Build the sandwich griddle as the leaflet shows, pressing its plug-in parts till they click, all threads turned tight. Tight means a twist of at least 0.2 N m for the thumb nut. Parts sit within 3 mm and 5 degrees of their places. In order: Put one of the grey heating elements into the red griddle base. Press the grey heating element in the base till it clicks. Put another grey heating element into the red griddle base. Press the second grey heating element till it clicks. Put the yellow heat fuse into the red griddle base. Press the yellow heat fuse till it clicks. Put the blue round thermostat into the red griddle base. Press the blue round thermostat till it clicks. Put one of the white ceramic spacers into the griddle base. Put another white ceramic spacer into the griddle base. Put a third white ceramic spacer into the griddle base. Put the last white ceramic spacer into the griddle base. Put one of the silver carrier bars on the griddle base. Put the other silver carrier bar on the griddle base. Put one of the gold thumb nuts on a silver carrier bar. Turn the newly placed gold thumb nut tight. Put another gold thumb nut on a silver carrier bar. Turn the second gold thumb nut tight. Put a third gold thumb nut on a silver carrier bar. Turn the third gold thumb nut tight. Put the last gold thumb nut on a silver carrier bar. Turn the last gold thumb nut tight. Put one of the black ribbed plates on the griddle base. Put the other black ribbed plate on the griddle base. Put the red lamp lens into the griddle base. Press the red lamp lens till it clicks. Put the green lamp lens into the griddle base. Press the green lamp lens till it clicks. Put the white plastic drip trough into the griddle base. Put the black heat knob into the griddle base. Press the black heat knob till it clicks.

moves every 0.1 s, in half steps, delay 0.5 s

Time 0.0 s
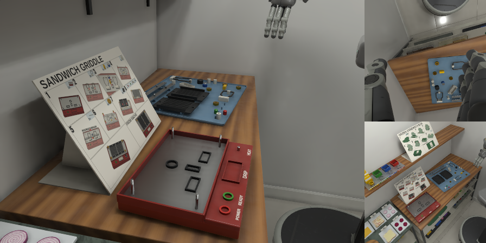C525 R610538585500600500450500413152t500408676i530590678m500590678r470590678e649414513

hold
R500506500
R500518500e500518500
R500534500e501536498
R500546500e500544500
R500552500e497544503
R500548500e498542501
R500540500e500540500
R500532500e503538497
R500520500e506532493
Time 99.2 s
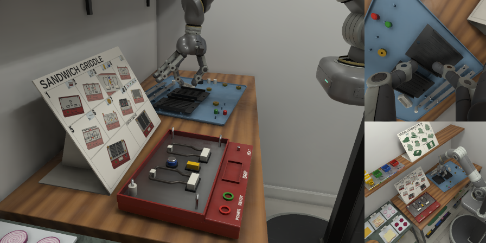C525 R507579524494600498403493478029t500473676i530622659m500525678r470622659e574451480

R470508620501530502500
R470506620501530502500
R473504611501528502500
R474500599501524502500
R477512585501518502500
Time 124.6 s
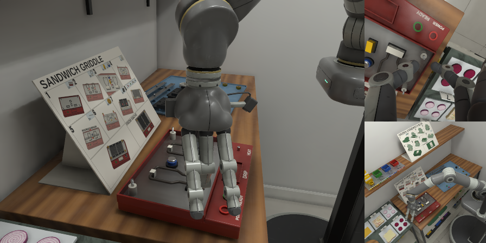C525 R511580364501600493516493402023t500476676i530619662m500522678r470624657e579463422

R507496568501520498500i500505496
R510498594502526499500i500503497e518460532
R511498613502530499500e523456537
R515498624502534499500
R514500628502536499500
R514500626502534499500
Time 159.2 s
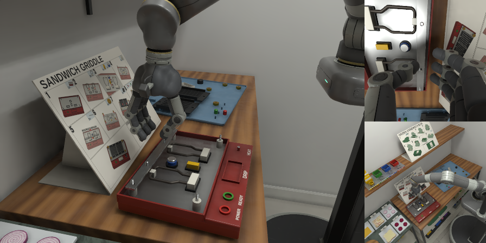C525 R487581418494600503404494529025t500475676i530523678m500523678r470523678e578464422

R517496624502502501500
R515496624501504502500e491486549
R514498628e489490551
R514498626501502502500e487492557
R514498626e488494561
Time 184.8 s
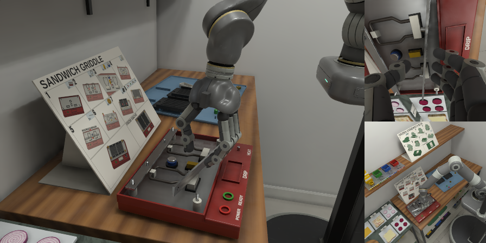C525 R517585396490599494588506452036t500462676i530520678m500521678r470521679e581449443

Rt500503500
R500508500i500501500m500501500
R498516499
R498520499499500502500
R498522499
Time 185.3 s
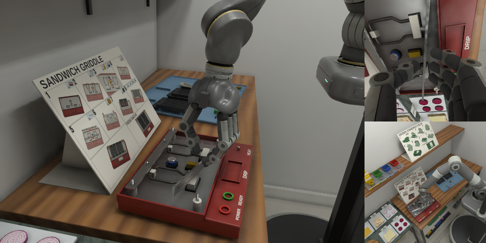C525 R517585395490599494588506452017t500476676i530517678m500517678r470518678e581449443

R498522499
R498518499
R498510499
R500502500
hold
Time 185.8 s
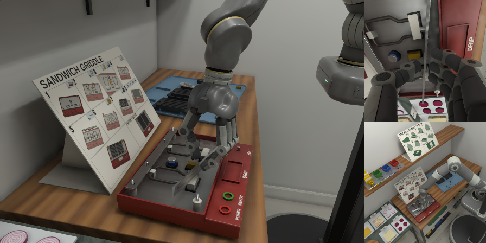C525 R516589395489599493588506452015t500479676i530518678m500518678r470518678e579451442

Rt500505500i500497501m500496500r500495500
Ri500496501m500495500r500494500
Rt500505500i500495500m500495500r500494500
Rt500505500i500494500m500495500r500494500
Rt500505500i500494500m500495500r500494500
Rt500506500i500494500m500495500r500499499
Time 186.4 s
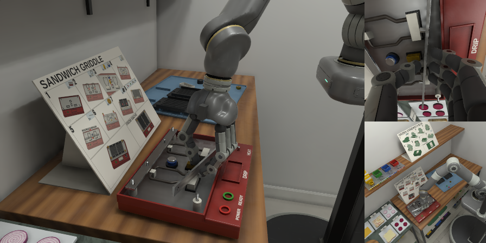C525 R516592395489599493588506452015t500480676i530518678m500518678r470518678e578452441

Rt500504498i500497498m500498499r500497498
Rt500511495i500494497m500495498r500493497
Rt500517491i500491495m500492496r500489496
Rt500519490i500489495m500490495r500489495
Rr500489496
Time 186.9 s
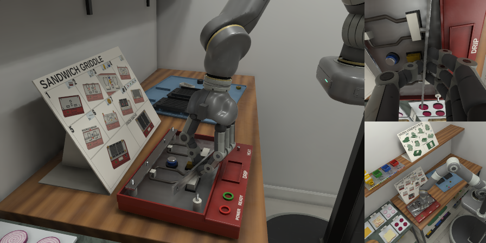C525 R516591395489599493588506452003t500485677i530511679m500511679r470510679e578452441

hold
hold
R500494500502500499500t500518492
R500486500505500497500e510498486
R499478498507500498500e512496485
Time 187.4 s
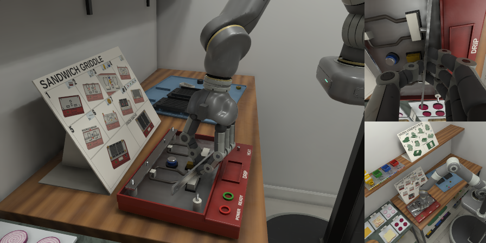C525 R516592395489599493588506452000t500487675i530511678m500510678r470510678e578452441

R501476496509500498500
R501472498509500498500
R500472500509498498500
R498474499510496503500
R498480501509494506500
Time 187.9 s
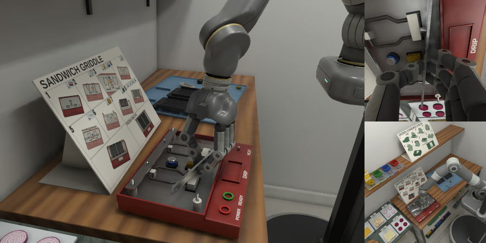C525 R516590395490599496588506452000t500487675i530511678m500510678r470510678e580451439

R501490504509488513500
R499498510511482522500
R499502510510480525500
R502502509510482523500
R502510509511488522500
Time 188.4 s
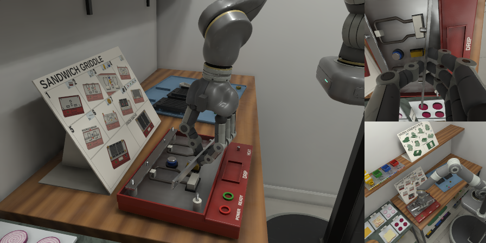C525 R516583395490599504589511455000t500488675i530511678m500510678r470510678e583450437

R501518504507492520500
R502522501506496518500
R504520501506498516500
R504516501505498514500
R502510501503498511500
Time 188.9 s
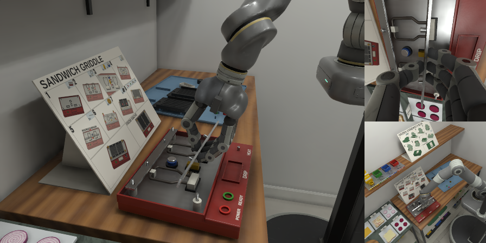C525 R515584397470595509590531471000t500488675i530511678m500510678r470510679e592447430

hold
hold
hold
hold
hold
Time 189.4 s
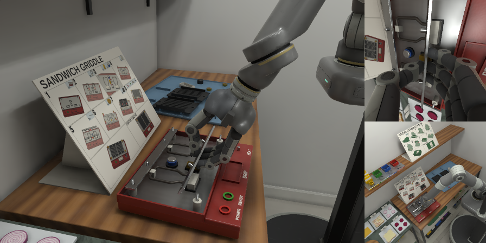C525 R515589398456589512586546476000t500488675i530511678m500510678r470510679e599450418

hold
R502504501
R502508501
R502508501498498499500
R502508501t500513494i500491497m500492497r500491497
Rt500505498i500497499m500497499r500497499
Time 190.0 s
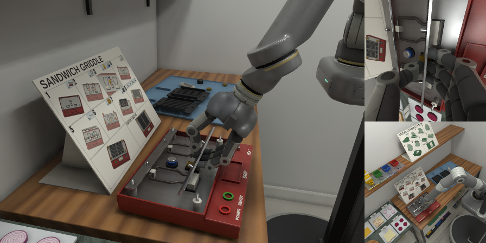C525 R515589398455588513585547476000t500488675i530511678m500510678r470510679e600450417

Rt500499500i500501500m500501500r500501500
R502500501t500498500i500502500m500502500r500502500
Rt500497500i500503500m500503500r500503500
Rt500496500i500504500m500504500r500504500
Rt500488500i500511499m500511499r500513499
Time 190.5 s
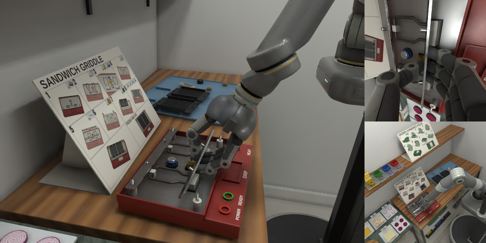C525 R515591398455588512585547476001t500487676i530511679m500511678r470510679e599451417

Rr500511499
Rm500508500
Ri500503500m500505500
hold
R502500501499500496500i500501500
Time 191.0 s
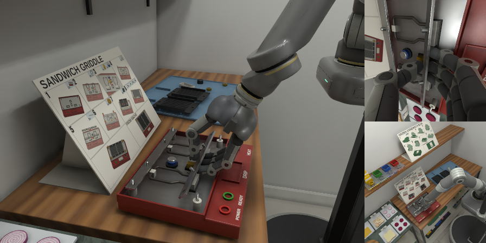C525 R515592398455588512585547476013t500481676i530518679m500517678r470517679e599451416

R502500499498500491500
R504498501497502487500
R506494500496504482500i500499500m500499501
R504492499494504482500m500498500
R502490501493502480500m500498500
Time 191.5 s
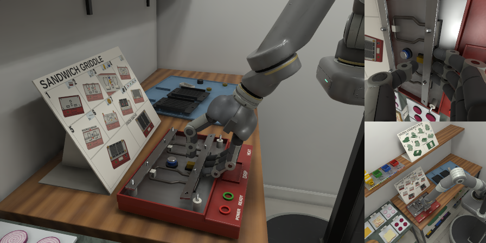C525 R516592398456589511586545476029t500473676i530525678m500526678r470525678e598451418

R500482500492500475500
R497474503493500473500
R495476511491500471500
R495482517491500471500
R498488524491500473500
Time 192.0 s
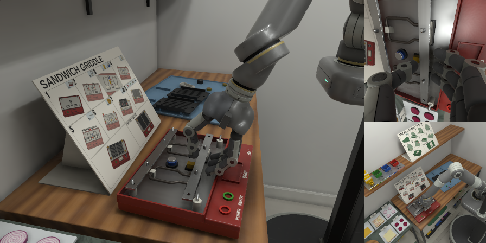C525 R517590398473596508592529473028t500473676i530524678m500525678r470525678e589449429

R499494527492500475500
R498496522494500482500
R498498514497500489500
R501500504497500495500
hold
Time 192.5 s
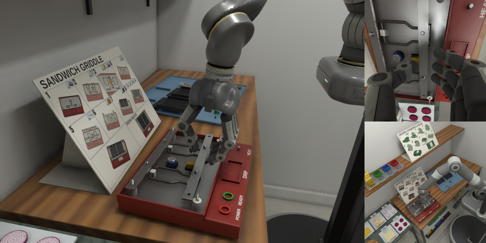C525 R517585401496600502596505472028t500473676i530524678m500525678r470525678e579450445

hold
R499500502
hold
R501500502
R501502502
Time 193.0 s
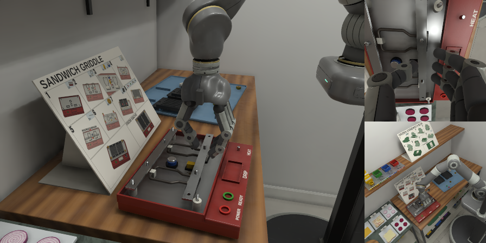C525 R517584404505600498596495472028t500473676i530524678m500525678r470525678e575452450

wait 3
R498510499500496500500t500497500i500503500m500503500r500503500
R496520499501494498500
R496530501502494499500i500503500
R496536501502496501500e487518486
R500532500e490516489
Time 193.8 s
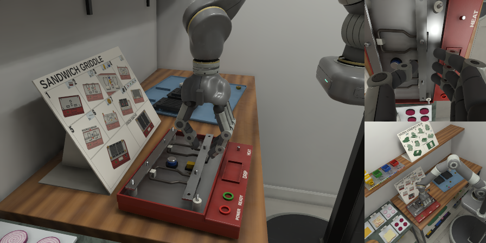C525 R517585404505600498596495472028t500473676i530524678m500525678r470525678e575452450

R500524500499498502500e491510494
R502514501e495504497
Re498502499
hold
Rt500504500i500496500m500496500r500495500
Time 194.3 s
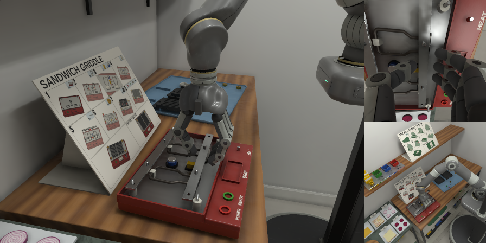C525 R516592404506600500597495476033t500471676i530527678m500527678r470528678e571456448

Rt500505500i500495500m500495500
Rt500505500i500495500m500495500r500495500
Rt500505500i500495500m500495500r500494500
Rt500499500i500495500m500495500r500495500
Rt500499500i500495500m500495500r500494500
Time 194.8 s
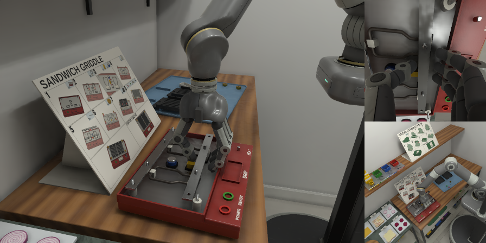C525 R517594404505600499597495476033t500471676i530527678m500527678r470528678e571457447

Ri500495500m500495500r500494500
Ri500495500m500495500r500494500
Ri500499500m500495500r500500499
Rt500510497i500496498m500497498r500496498
Rt500519493i500492496m500493496r500492496
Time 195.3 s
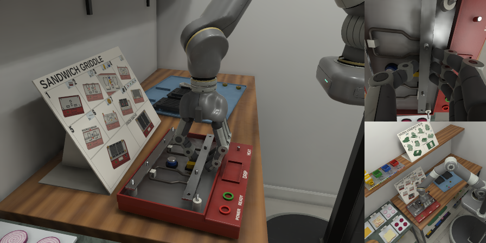C525 R517594404505600499597495476021t500475676i530520678m500520678r470519678e571457448

Rt500525489i500488495m500489495r500488495
Rt500523490i500488495
Rr500488496
Rt500522491i500487495
hold
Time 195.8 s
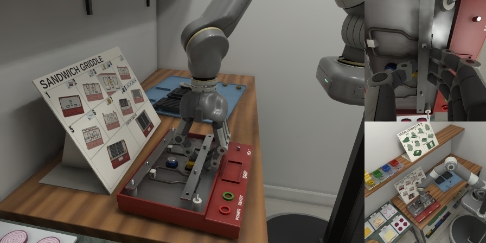C525 R517594404505600499597495476018t500475676i530517678m500516678r470516678e571457447

hold
hold
hold
R501496498
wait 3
R500490500
R500480500
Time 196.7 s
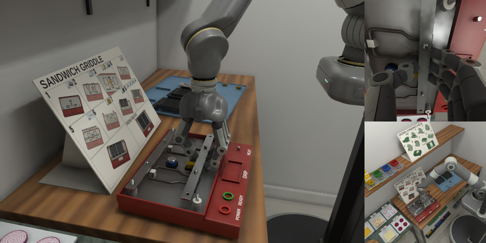C525 R517594404505600499597495476016t500477675i530517678m500516678r470515678e571457448

R499472502
R502466501
R505470497499500498500
R510476492499502498500
R518488488499504498500
R524496486499504498500
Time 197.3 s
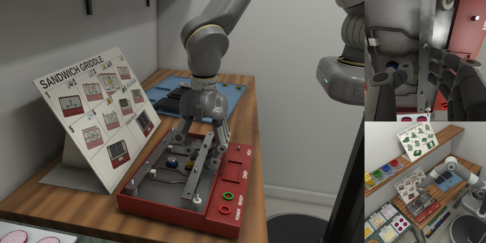C525 R517591404505600499597495476016t500477675i530516678m500516678r470516678e572455448

R522500487
R517500490498502499500
R510498494
Rm500488495r500487494
hold
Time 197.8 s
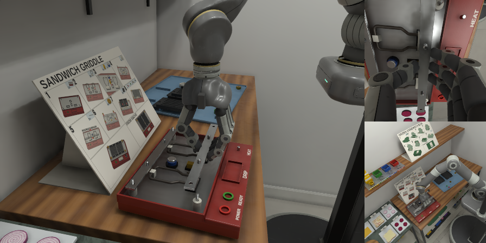C525 R520586402507600498596493475016t500477675i530516678m500516678r470516678e575452449

hold
hold
R500504500501500498500
R498510499
R498512499
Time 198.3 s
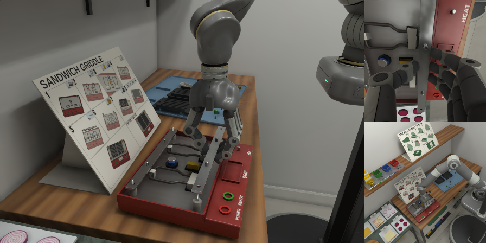C525 R523586400507600497596493473016t500477675i530516678m500516678r470515678e576452448

R500512500
R502514501
R502518501
R500516500
R499512502
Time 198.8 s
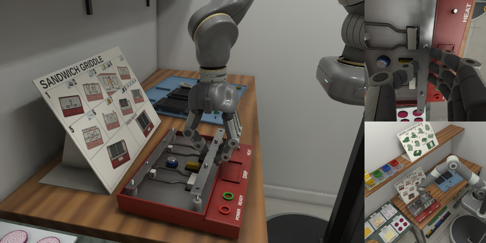C525 R522588400508600498596492473016t500477675i530516678m500516678r470515678e574453448

hold
hold
R500498500
hold
R500500500501500498500t500516494i500490497m500491497r500491497
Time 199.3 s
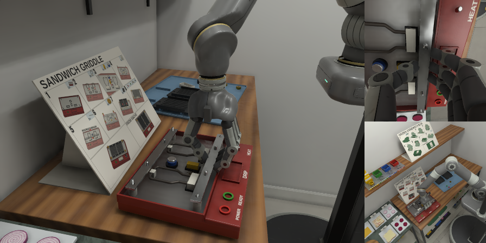C525 R522593400508600498596492473016t500477675i530516678m500516678r470515678e572456447

Rt500506498i500497499m500497499r500497499
Rt500499500i500501500m500501500r500501500
Rt500498500i500502500m500502500r500502500
Rt500497500i500503500m500503500r500503500
hold
Rt500497500r500502500
Rm500501500r500502500
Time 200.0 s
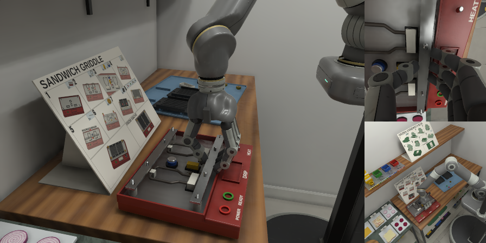C525 R522593400509600498596491473018t500476675i530518678m500517678r470516678e572456447

R500500500t500496501
R500490500i500501500
R500478500t500496501
R500458500t500498500i500503500m500503500r500502500e522478504
R500446500t500502500i500503500m500504500r500504500e528472505
R502452501
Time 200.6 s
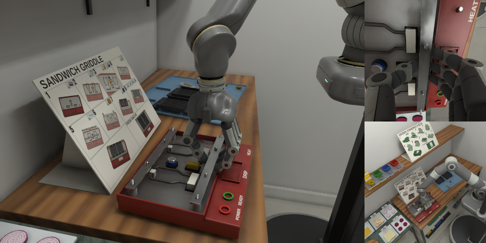C525 R522592400509600498596491473022t500474675i530520678m500520678r470520678e572456447

R500470500
R500486500i500501500
hold
hold
hold
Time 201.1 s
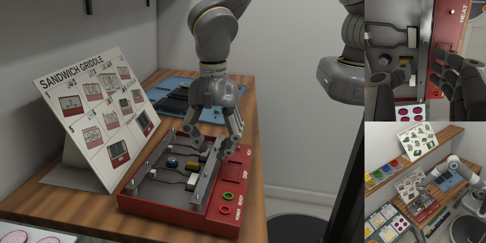C525 R523582400508600498596491473027t500473675i530523678m500523678r470523678e577451448

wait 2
Rt500503500i500495500m500496500r500496500
hold
Rt500504500i500495500m500496500r500496500
Rt500503501i500495500m500496500r500496500
Rt500503501i500495500m500496500r500496500
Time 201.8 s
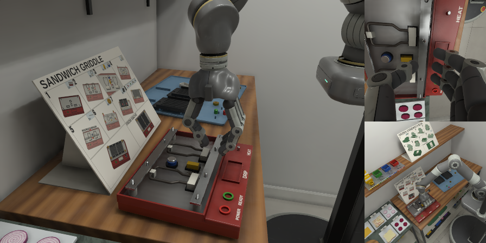C525 R523580400509600498596491473026t500474675i530524678m500524678r470524678e577450449

Rt500504500i500495500m500496500r500496500
Rt500505500i500495500m500495500r500496500
Rt500505500i500495500m500496500r500496500
Rt500505500i500495500m500495500r500496500
Rt500505500i500495500m500495500r500496500
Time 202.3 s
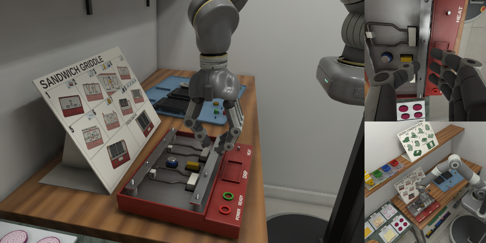C525 R523580400509600498596491473015t500479676i530516678m500517678r470517678e577450449

Rt500505500i500496500m500495500r500496500
Rt500505500m500495500r500496500
R500506500t500505500m500497500r500496500
R500518500t500506498i500496499m500497499r500498499
R499528502t500508496i500496498m500495497r500496498
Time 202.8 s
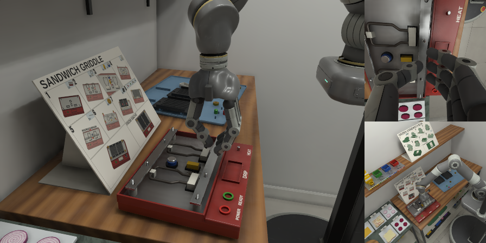C525 R523580400509600498596491473001t500486676i530509678m500510678r470511678e577450449

R499528502t500503499i500499500m500496499r500499500
R500524500t500502499
R500520500m500496499
R500516500
R500512500
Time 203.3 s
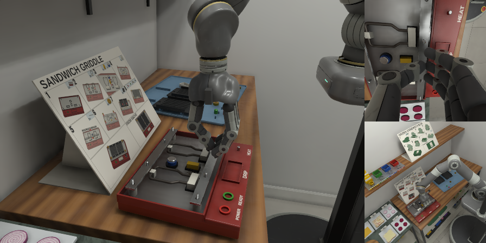C525 R522584400509600498596491473000t500490676i530504677m500509678r470507677e576452448

R502496501t500506498i500498499m500495498r500498499
R502474501t500514493i500494497m500490496r500494497
R500458500t500522488i500489494m500485493r500490495
R500460500
R500474500i500495498
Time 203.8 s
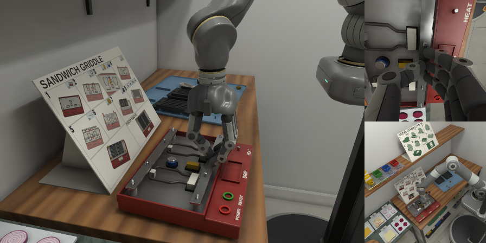C525 R522589400508600498596491473000t500490675i530505678m500509679r470507678e574454447

Ri500499500
Rm500483493r500499500
hold
Rt500512494i500503502m500486495r500502502
Rt500506497i500506503m500490497r500505503
